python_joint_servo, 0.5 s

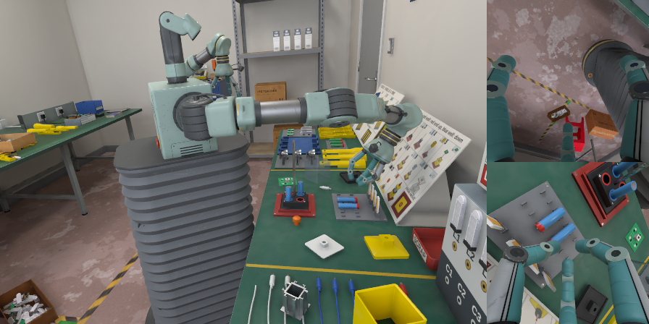R joints 93 23 -123 40 -92 127 58, 532 -266 89, -54 17 -83, 8 99 15, 25, tips 0 -20 146, 18 10 146, -18 10 146. L joints 150 83 -115 116 -136 158 -92, 304 451 314, 0 0 -100, 50 -87 0, 142, tips 0 82 147, 71 -41 147, -71 -41 147. Torso joints 315. Base. Camera -86 -995 532, 27 89 -37, 94 -32 -8
right.servo_j([1.622, 0.403, -2.154, 0.706, -1.598, 2.223, 1.009])
right.gripper.move(0.025)
right.move_thumb(0.000, -0.020, 0.146)
right.move_index(0.018, 0.010, 0.146)
right.move_middle(-0.018, 0.010, 0.146)
left.servo_j([2.614, 1.441, -2.013, 2.029, -2.381, 2.763, -1.599])
left.gripper.move(0.142)
left.move_thumb(0.000, 0.082, 0.147)
left.move_index(0.071, -0.041, 0.147)
left.move_middle(-0.071, -0.041, 0.147)
torso.move(0.315)
base.move(0.000, 0.000, 0.000)

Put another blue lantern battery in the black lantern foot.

right.servo_j([1.548, 0.485, -2.066, 0.899, -1.574, 2.027, 1.220])
base.move(0.000, 0.000, 0.001)
